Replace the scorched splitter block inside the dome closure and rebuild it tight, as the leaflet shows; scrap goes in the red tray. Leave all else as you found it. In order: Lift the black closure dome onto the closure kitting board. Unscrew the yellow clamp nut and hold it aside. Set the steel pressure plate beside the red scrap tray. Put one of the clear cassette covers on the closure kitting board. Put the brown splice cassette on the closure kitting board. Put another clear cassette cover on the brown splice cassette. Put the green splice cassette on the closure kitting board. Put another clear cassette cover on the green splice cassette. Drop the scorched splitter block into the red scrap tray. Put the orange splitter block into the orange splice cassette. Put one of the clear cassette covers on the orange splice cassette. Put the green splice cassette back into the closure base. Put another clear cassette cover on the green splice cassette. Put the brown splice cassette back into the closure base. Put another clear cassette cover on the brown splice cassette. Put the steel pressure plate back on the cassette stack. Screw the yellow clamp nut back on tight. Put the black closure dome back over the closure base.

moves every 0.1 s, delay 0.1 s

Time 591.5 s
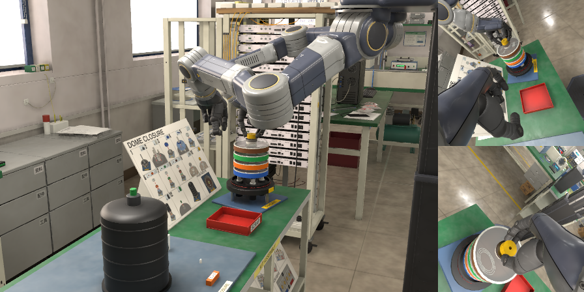C514 R530586650500600500600500491025t515527624i524567625m506569625r490543556l478542550e570508668 L503569574514599497477500403030t516484607i516422607m506456574r490460566l478461560e526531485

R502499498t499497500i500503500m500503500
hold
Rm500500499
Rt500499500m500499500
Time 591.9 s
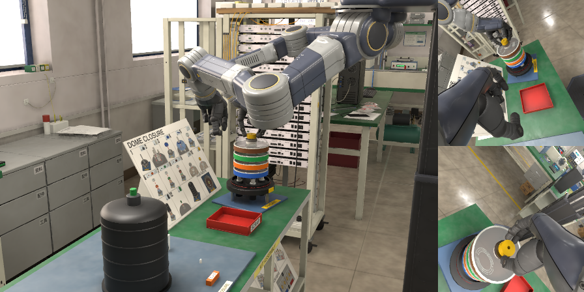C514 R530585649500600500600500491031t514524624i524570625m506571625r490543556l478542550e570508668 L503569573514599497477500403030t516484607i516422607m506456574r490460566l478461560e526531485

Rt500498500r500499502l500499501
Ri500501500r500497503l500498504e500508499
Rt501499500r500498506l501497504e502514500
R502500501500508500500r500499505l501499505
R502500501500529500500m500501500l501500503
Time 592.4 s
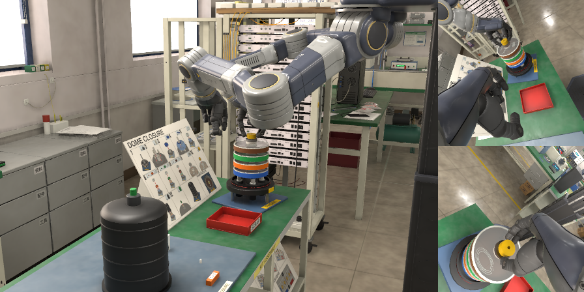C514 R530585649500600500599500489033t515523624i524571625m506571625r490540561l478539554e571512669 L503569573514599497477500403030t516484607i516422607m506456574r490460566l478461560e526531485

R502499501500546501500r500500502l500500502e516507517
R502500502500552500500r500500502l500500502
R502499501500553500500r500500502
R502499500500553501500r500500502l500500502
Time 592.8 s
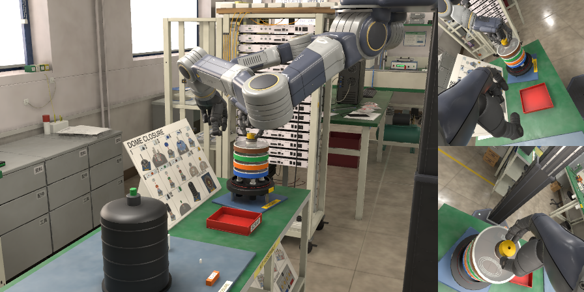C514 R530586649501600501570500429034t515523624i524571625m506572625r490540564l478539558e582516678 L503569574514599497477500403030t516484607i516422607m506456574r490460566l478461560e526531485

R502499500500553501500
R502499500499553501500r500500501l501500501e549511523
R502499499499553501500
R502500499500553501500e548505515
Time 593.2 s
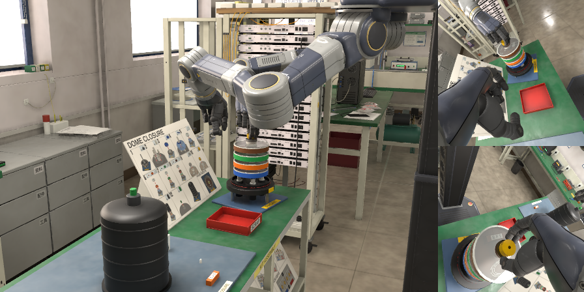C514 R530585650500600501496501400034t515523624i524571625m506572625r490540566l479539559e604522688 L504569574514599497477500403030t516484607i516422607m506456574r490460566l478461560e526531485

R501500499500550501500
R501499499500544501500e532491509
R501499499500539501500
R501500499500535500500e512478507
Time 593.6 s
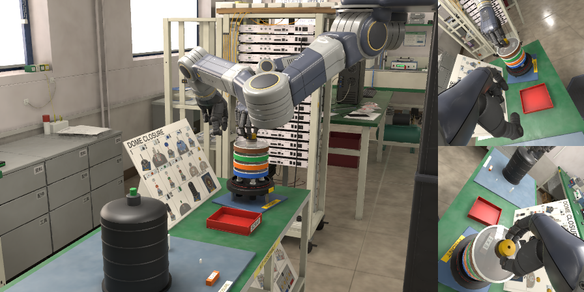C514 R530585650500600501431501428034t515523624i524571625m506572625r490540566l479539559e619518693 L504569574514599497477500403030t516484607i516422607m506456574r490460566l478461560e526531485

R501500499500532500500e502473506
R502499499500529500500
R502499498499527500500
R502500498500530500500
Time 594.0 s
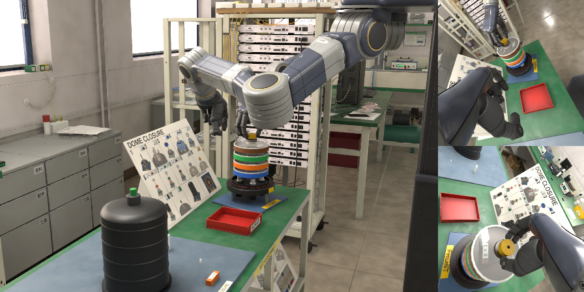C514 R530586650501600500406501467034t515523624i524571625m506572625r490540566l479539559e620511694 L503569574514599497477500403030t516484607i516422607m506456574r490460566l478461560e526531485

R501500499500535500500
R500499500500539501500
R500499501501545501500e484542484
R500499500501550500500
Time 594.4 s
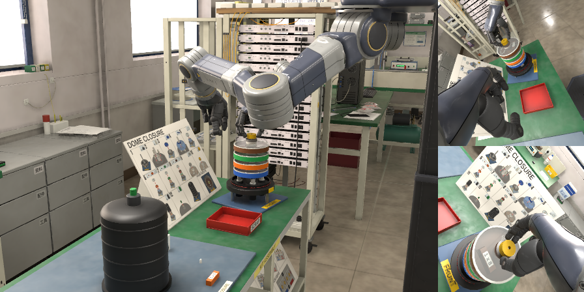C514 R530586649500600499402500521034t515523624i524571625m506572625r490540566l479539559e618528690 L504569574514599497477500403030t516484607i516422607m506456574r490460566l478461560e526531485

R500499500501553500500e459534475
R501500500501554499500
R501501500500554499500e454524467
R502501499500551499500
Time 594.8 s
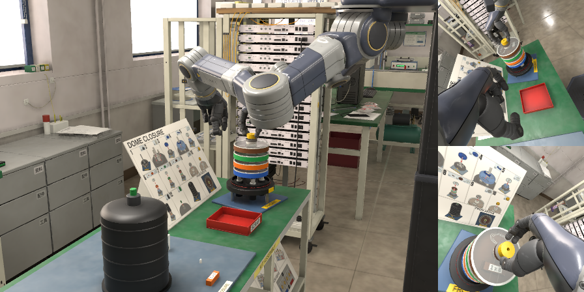C514 R530585649499600499448500585034t515522624i524571625m506572625r490540566l479539559e601541678 L503569574514599497477500403030t516484607i516422607m506456574r490460566l478461560e526531485

R503500499501533499500
R503501499501512498500
hold
hold
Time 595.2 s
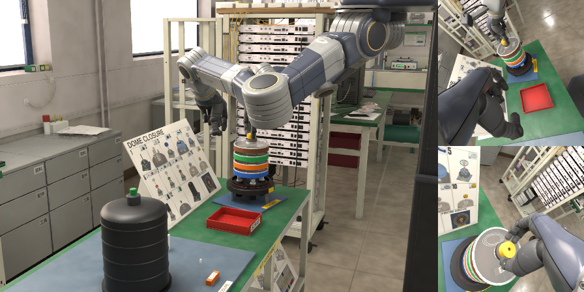C514 R530585649500600500485500599034t515522624i524571625m506572625r490540566l479539559e594544671 L503569573514599497477500403030t516484607i516422607m506456574r490460566l478461560e526531485

R502500501500500500500
hold
Rt500505500i500495500m500495500
hold
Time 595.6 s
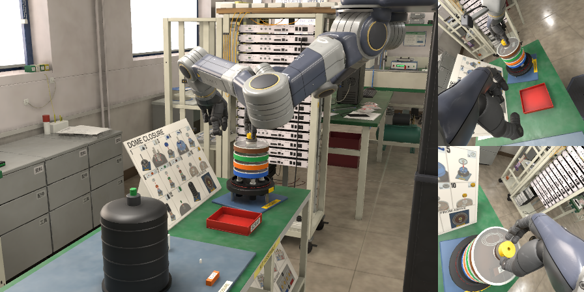C514 R530586649500600500485500599034t515522624i524571625m506571625r490540566l479539559e594544671 L503569574514599497477500403030t516484607i516422607m506456574r490460566l478461560e526531485

R502499500t500499500i500495500m500495500
Ri500495500m500495500
Rt500499500i500499500m500495500
Rm500498500
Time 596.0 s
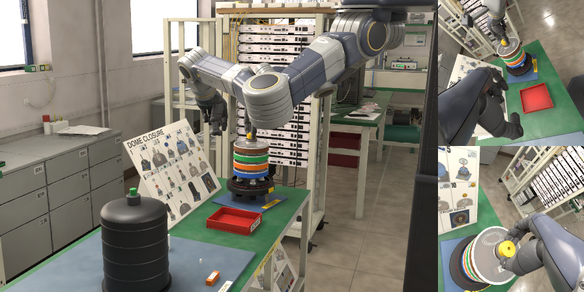C514 R530585649500600500485500599028t515522624i524565626m506565626r490540566l479539559e594544671 L503569574514599497477500403030t516484607i516422607m506456574r490460566l478461560e526531485

Rt501507499i499497499m500498499
Rt501514497i499493498m500495497r500500497l500500497
hold
Ri499493498m500494497r500500497
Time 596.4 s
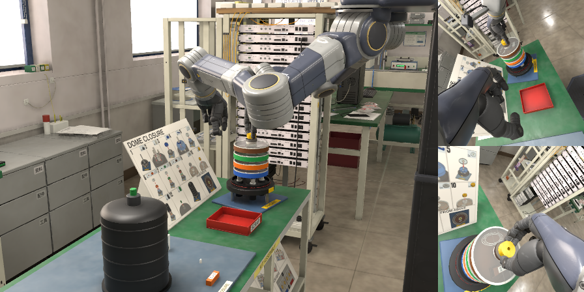C514 R530586649500600500485500599025t515525624i524564625m506564625r490540564l479539557e594544671 L503569574514599497477500403030t516484607i516422607m506456574r490460566l478461560e526531485

R501499500500490500500m500494498r500500497l501501498
R500499500500469500500l501501498e521487522
R501499500500453500500r500500497l500501498
R501500500500447500500e542476533
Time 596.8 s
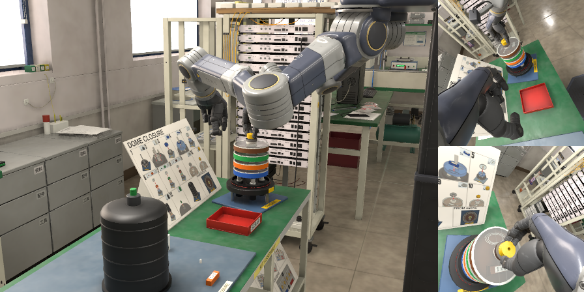C514 R530586649500600500446500584024t515525624i523564625m506564625r490540560l479540555e603540679 L503569574514599497477500403030t516484607i516422607m506456574r490460566l478461560e526531485

R501500500499447500500t501513497r500501497l500500498
R502500500499447500500t501515497i499492498m500494498l500501498e541467526
R502500499500450500500t500517496i499491498m500493498r500501498l500501498
R502500499499455500500m499492497r499501498l500501498e517457517
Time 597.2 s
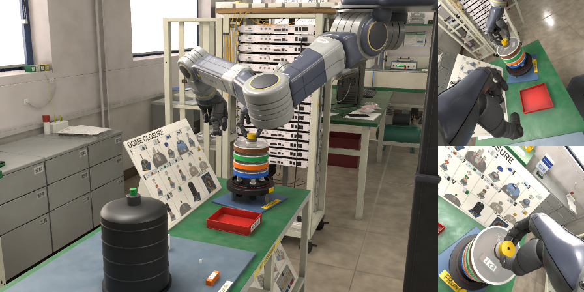C514 R530586649501600501402500520024t516525624i524565625m506564625r490541558l478541552e619525691 L503569574514599497477500403030t516484607i516422607m506456574r490460566l478461560e526531485

R502500499499459500500i499490497
R502500500499465500500r500501499
R502500500499470500500
R502500501500473500500
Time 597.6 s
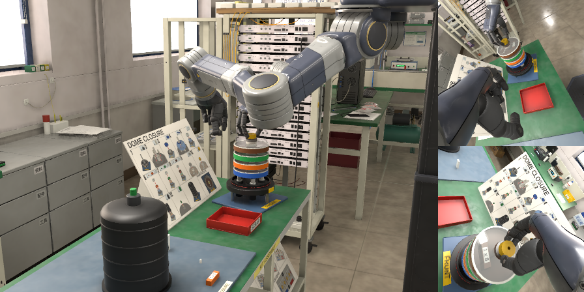C514 R530585649500600500406500465023t515526624i524565625m505564625r490542556l478542551e619508695 L503569574514599497477500403030t516484607i516422607m506456574r490460566l478461560e526531485

R501500501500473500500e496511498
R501500501500470499500
R502500501499466499500
R502500500499463500500
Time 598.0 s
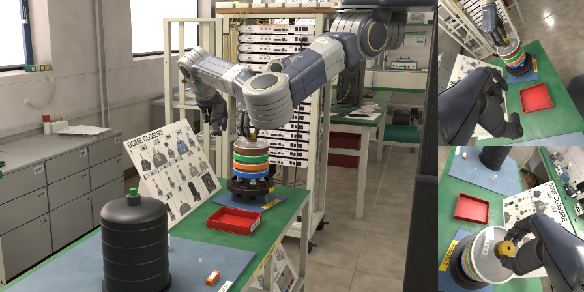C514 R530585649500600501431500427023t516526624i524565625m505564625r490542556l478542551e617515693 L504569573514599497477500403030t516484607i516422607m506456574r490460566l478461560e526531485

R502500500500456500500e469516490
R502500501500450499500
R502500501500447499500e448501483
R502500501500447499500t499515496i498489497
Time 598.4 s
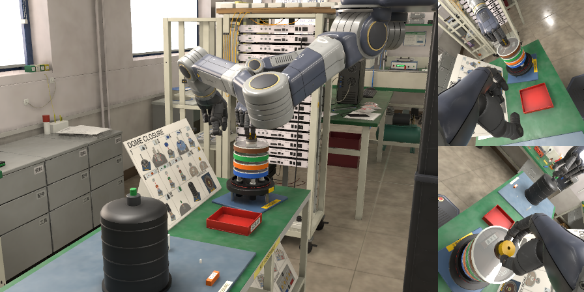C514 R530585649499600500497500400023t516526624i524565625m505564625r490542556l478542551e601519688 L503569573514599497477500403030t516484607i516422607m506456574r490460566l478461560e526531485

R502500501500447499500e446491475
R502499501501446499500
R501499501501446499500
R501500500501447499500e459490469
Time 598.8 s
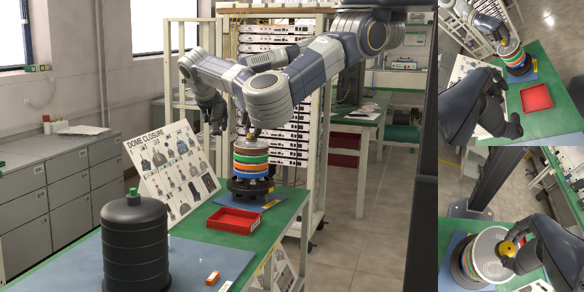C514 R530585649499600500571500429023t514526624i523565625m505565625r490542556l478542551e581516677 L503569574514599497477500403030t516484607i516422607m506456574r490460566l478461560e526531485

R501499500501447499500
R501498500501449499500e474488476
R501494500501467499500
R502488501
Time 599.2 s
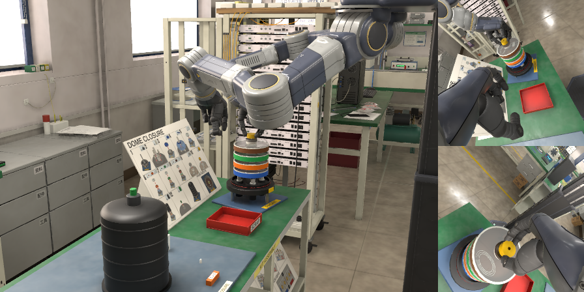C514 R530584649500600500599500489024t514526624i523564625m505564625r490542556l478542551e571510669 L503569573514599497477500403030t516484607i516422607m506456574r490460566l478461560e526531485

R504480503501503500500
R509475507500511500500
R520481519500514500500
R531491532500515500500e533495530 L502498501
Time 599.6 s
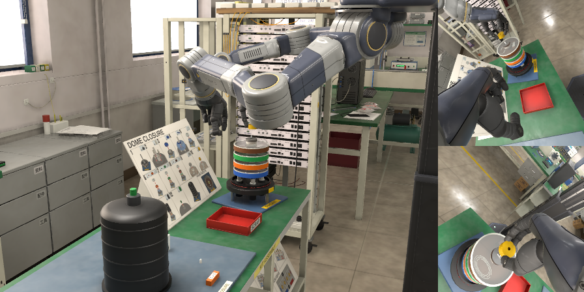C514 R534576654500600501597500478024t514525624i523564625m505564625r490542556l478542551e577507676 L503569573514599497477500403030t516484607i516422607m506456574r490460566l478461560e526531485

R537498538500516500500e540496531 L504492505
R539500539499517500500e542499528 L506487511
R539500539499517499500e542500523 L509494523
R538500539500516499500e543499519 L512505535
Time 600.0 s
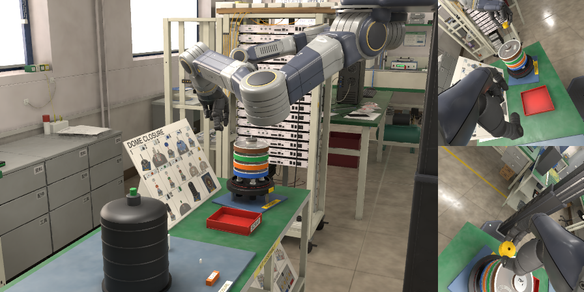C514 R550575671500600500589500454024t514525624i523564625m505564625r490542556l478542551e597505689 L505566579514599497477500403030t516484607i516422607m506456574r490460566l478461560e523529488

R537501539500516500500e542500515 L515513541
R537500538500516500500t502516496m501492497e540499512 L517515544
R534500534500515500500e535498508 L518515546
R529500528500512499500e526500505 L518515546
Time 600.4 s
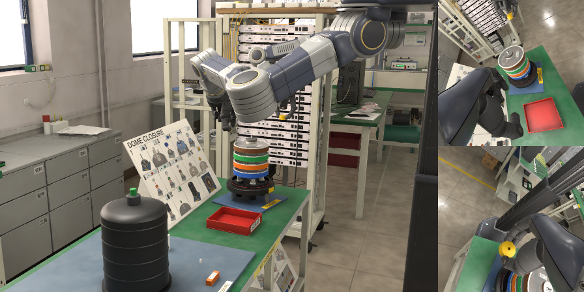C514 R566576687500600500575500434024t514525624i523564625m507564625r490542556l478542551e616505694 L513572599515599496477500403030t516484607i516422607m506456574r490460566l478461560e517532502

R517499516501507499500 L517514545
L517515545e493503540
R500498498500500500500 L516514545e496500542
R500500498 L516514545e498501543
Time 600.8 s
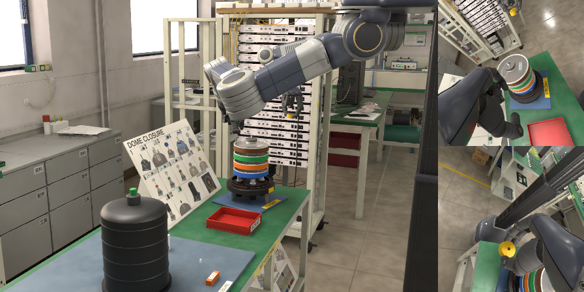C514 R571576692500600500571500429024t514525624i524564625m507564625r490542556l478542551e620504695 L520579620514599496477499403030t516484607i516422607m506456574r490460566l478461560e513533520

L517511546e499500544
L517507546501500501500e501498545
L516504544e504497543
L515502539e506496540
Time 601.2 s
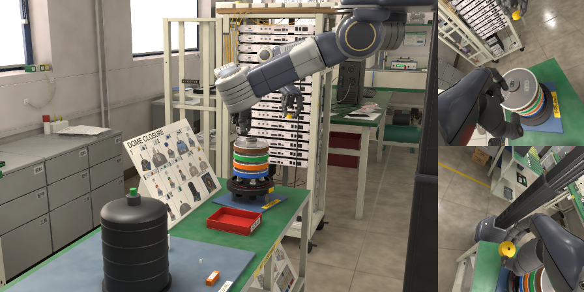C514 R571576692500600500571500429024t514525624i524564625m507564625r490542556l478542551e620504695 L527583640514599496476499403030t516484607i516422607m506456574r490460566l478461560e514532540

Rt503517496 L511508527
L506516515
L502518506
L501515500
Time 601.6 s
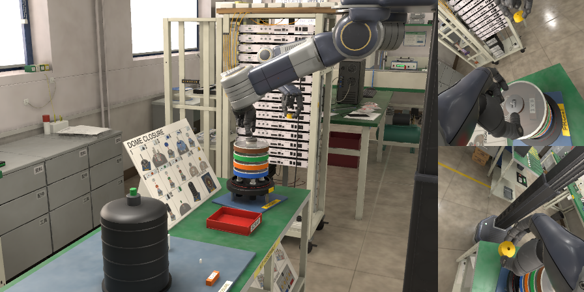C514 R571576692500600500571500429024t515525624i524564625m507564625r490542556l478542551e620504695 L531589649514599496477500403030t516484607i516422607m506456574r490460566l478461560e517534549

L500511498
L501508498
L501504499
hold
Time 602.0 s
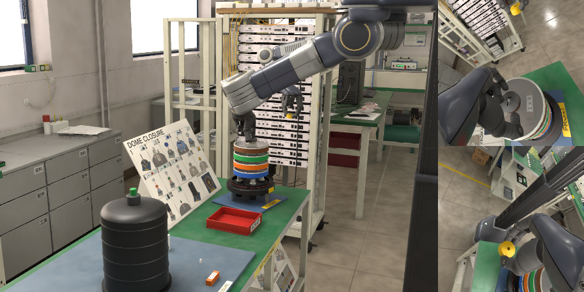C514 R571576692500600500571500429024t515525624i524564625m507564625r490542556l478542551e620504695 L531593649514599497477500403030t516484607i516422607m506456574r490460566l478461560e518536549

hold
Rm499493498
hold
hold
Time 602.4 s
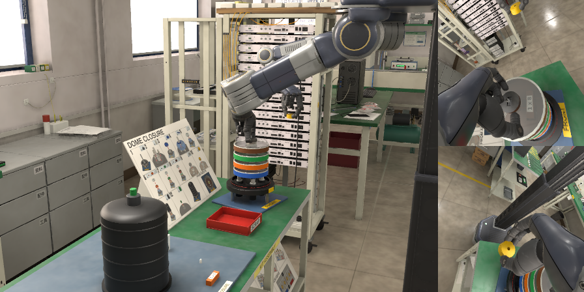C514 R571576692500600500571500429024t515525624i524564625m506563625r490542556l478542551e620504695 L531593649514599497477500403030t516484607i516422607m506456574r490460566l478461560e518536549

R500498498 L501499498
R500498497 L500499497
L500499497
hold
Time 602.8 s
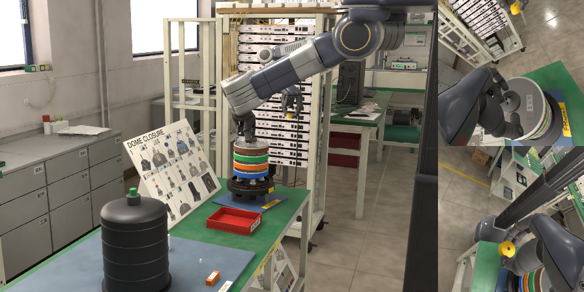C514 R570576691500600500571500429024t515525624i523564625m506563625r490542556l478542551e620504695 L530593649514599497477500403030t516484607i516422607m506456574r490460566l478461560e518536548

hold
Rt501517495 Lt500496499i500503500
Lt500493499i500505500
hold
Li501505500
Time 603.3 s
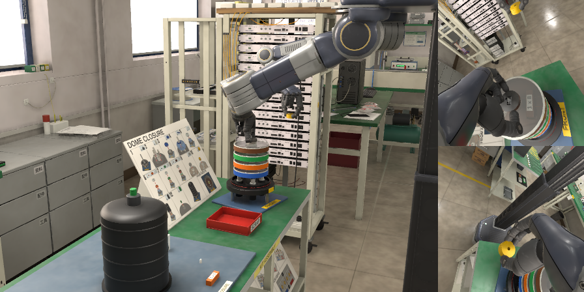C514 R570576691500600500571500429024t515525624i523564625m506564626r490542556l478542551e620504695 L530593649514599497477500403022t516479606i516426607m506456574r490460566l478461560e518536548

Lt500502500i500501500
Lt500498499i500504498m500500498r500500498l501500498
Lt501493498i501507497m500500497r500500497
Lt501492498i501508497m500500497r500500497l501500497
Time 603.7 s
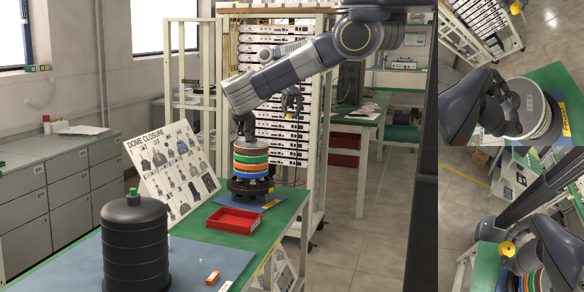C514 R570576691500600500571500429024t515525624i523564625m506564626r490542556l478542551e620504695 L530593649514599497477500403021t516478606i517428607m506456572r490460564l479461558e518536548

Lt501491498i501509498m500500497r500500497
L501495498m500500497r500500497l501500498
L501491498m500500497r500500497l500500498
L501485498m500500497r500500497l500500498
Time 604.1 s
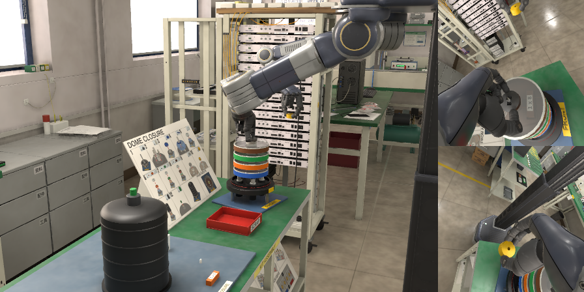C514 R570576691500600500571500429024t515525624i523564625m506564626r490542556l478542551e620504695 L530591649514599497477500403021t516478607i517428607m506456568r490460560l479461555e518535548

L501481497e495490499
Rt500517496 L505481487500497500500t501491497m500500497r500499498l500499498e492491488
L510484475500494500500e491496475
L516490464500493500500m500500497r499499498l500499498e493502464
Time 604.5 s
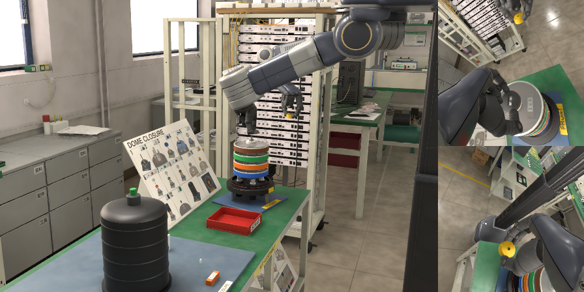C514 R570576692500600500571500429024t514525624i523564625m506564626r490542556l478542551e620504695 L533584644514599497481500402021t517478607i517428607m506456565r491459558l479460553e515532542

L519497456500493500500e497507459
L520506454500492500500e502511457
L519513456499491499500t500491497m500499499r500498499l500499499
L517524463499492499500
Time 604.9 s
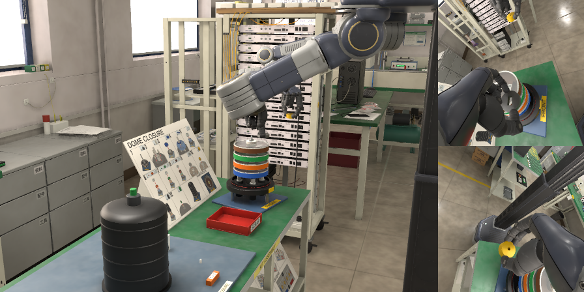C514 R570576691500600500571500429024t514525624i523564625m506564626r490542556l478542551e620504695 L541586625514599499494500400021t517478607i517428607m506456563r490459556l478459551e515537522

L514535471499492500500
L510542478500492500500
L507545484500492500500e522523483
L506547487499493500500e522521488
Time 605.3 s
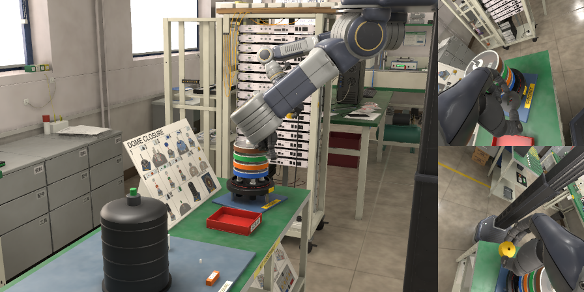C514 R570576691500600500571500429024t514525624i523564625m506564626r490542556l478542551e619504695 L545604615515599501507500400022t517478607i517428607m506455562r490457556l478458551e525548511

L506547487500493500500e524521489
L506547486500492500500
L506547486500492500500
L506546487500493500500
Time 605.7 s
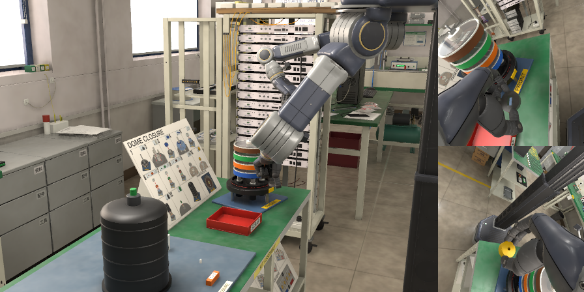C514 R570576691500600500571500429024t514525624i523564625m506564626r490542556l478542551e619504695 L547625610515599503518500402022t517478607i517428607m506455562r490457556l478458551e537558506

L506545487500493501500
L505539490500494501500
L503530494500495500500
Rt502517496 L501517497
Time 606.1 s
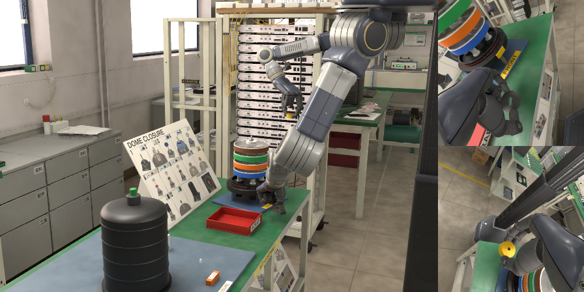C514 R570576691500600500571500429024t514525624i523564625m506564626r490542556l478542551e619504695 L549643606514599504527500404022t516478607i517428607m506455562r490457556l478458551e547564505

hold
hold
hold
R501499498 L500504499
L500509499500501499500
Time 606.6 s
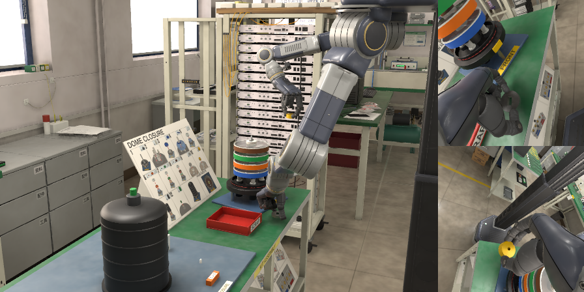C514 R570576691500600500571500429024t514525624i523564625m506564626r490542556l478542551e619504695 L549644606514599504528500404022t516478607i517428607m506455562r490457556l478458551e548565506

L500510499
L500507499
L501503499
hold
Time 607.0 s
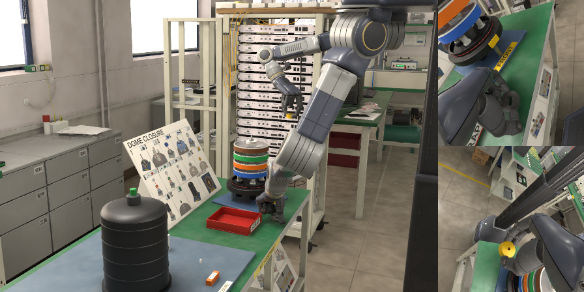C514 R570576691500600500571500429024t514525624i523564625m506564626r490542556l478542551e619504695 L549648606515599503527499404022t516478606i517428607m506455562r490457556l478458551e547565507

hold
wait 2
L501500500
hold
hold
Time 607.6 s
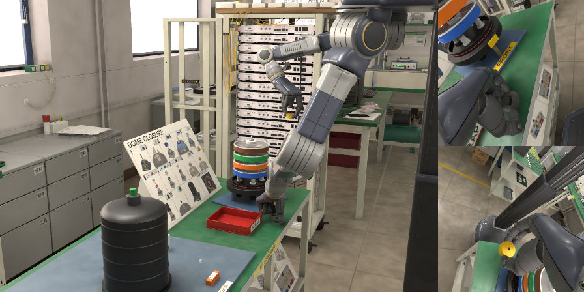C514 R570576691500600500571500429024t514525624i523564625m506564626r490542556l478542551e619504695 L549648606515599503527499404022t516479607i517428608m506455562r490457556l478458551e547565508

hold
Lt501495499i501505499
Lt500499500i500501500
Lt500502500i500499500
Lt499503500i499497500
Lt498503500
Lt500502500i500498500
Rt503517496 Lm500501504r500502502l500501501
Lm500502507r500502506l501502505
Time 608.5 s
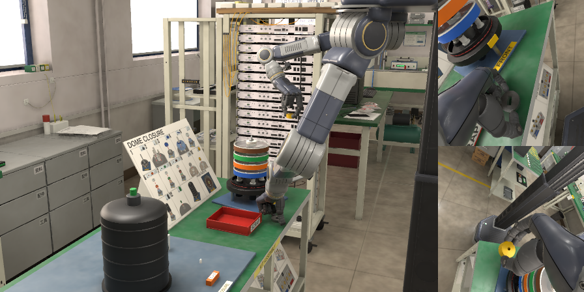C514 R570576691500600500571500429024t514525624i523564625m506564626r490542556l478542551e619504695 L549648606515599503527499404027t516482607i516425608m506455563r490457556l478458551e547565508

L500497498m500501508r500500505l500501504
L500491498m500500506r500500503l500501503
L500482500500501500500m500500504r500500502l500500502
L500472502500503499500m500500503r500500502
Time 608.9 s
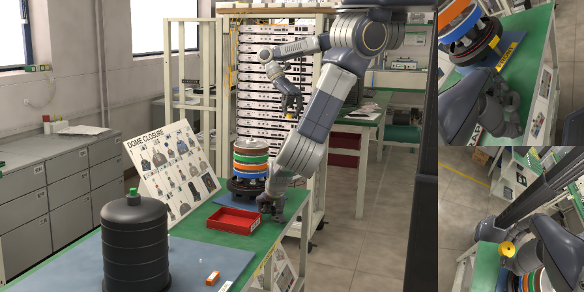C514 R570576691500600500571500429024t515525624i523564625m506563626r490542556l478542551e619504695 L549646606515599504527499404027t516482606i516424608m506457572r490459561l478460556e546564506

L497463506500505497500r500500502l501500502
L495457511500506497500r500500502
L494453515500506497500r500500502l500500502
L494452515500507497500e465474514
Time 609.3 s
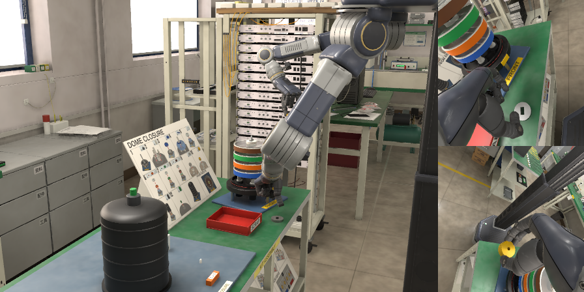C514 R570576691500600500571500429024t515525624i523564625m506563626r490542556l478542551e619504695 L547629610519598502520498402027t516482606i516424608m506457574r490459564l479460558e534556508

L494452515500507497500r500501501l500500501
L493452516501506497500r500501501
L493452515501506497500
Rt501517496 L494452515500507496500e477473517
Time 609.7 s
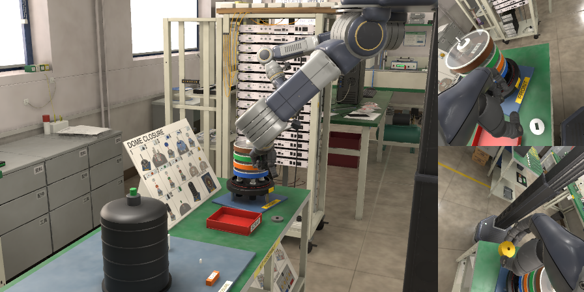C514 R570576691500600500571500429024t515525624i523564625m506563626r490542556l478542551e619504695 L544607617523597500509498400027t516482606i516424608m506457574r490460566l478460559e522545515

L494452515500507496500e479473518
L493452515501506497500e483476518
L492453516501506497500
L491454518500507497500
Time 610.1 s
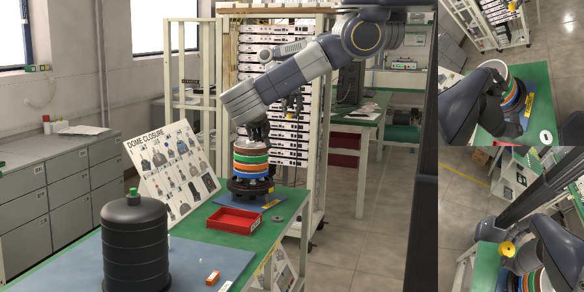C514 R570576691500600500571500429024t515525624i523564625m506563626r490542556l478542551e620504695 L541586624528596498499498400027t516482606i516424608m506457574r490460566l478460559e514534523

L489466525500508496500
L485486534501509495500
L484505538501509496500
L485519535500507497500
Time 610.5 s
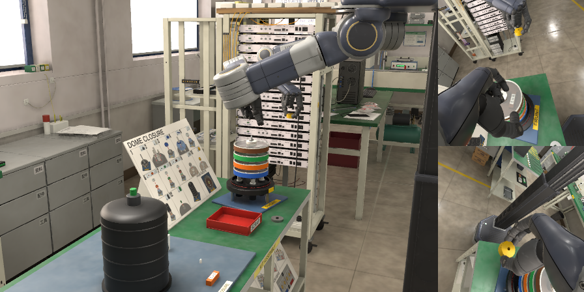C514 R570576691500600500571500429024t515525624i523564625m506563626r490542556l478542551e620504695 L536575638533594494486499401027t516482606i516424608m506457574r490460566l478460559e513530540

L488527527500505497500e512503537
L493530516501504498500
L496528506501503499500
L499524500
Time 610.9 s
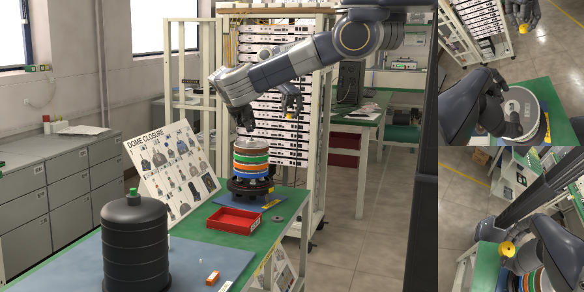C514 R570576692500600500571500429024t515525624i523564625m506563626r490542556l478542551e620504695 L532587649537593491477500403027t516482606i516424608m506457574r490460566l478460559e519533553

L500519498
Rt500517496 L500514498
L500509499
L500504499
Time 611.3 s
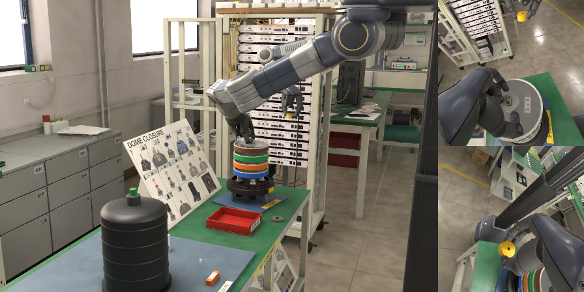C514 R570576691500600500571500429024t515525624i523564625m506563626r490542556l478542551e620504695 L531595649537592491477500403027t516482606i516424608m506457574r490460566l478460559e521536554

hold
hold
Lt500495500i500505500
hold
Li500505500
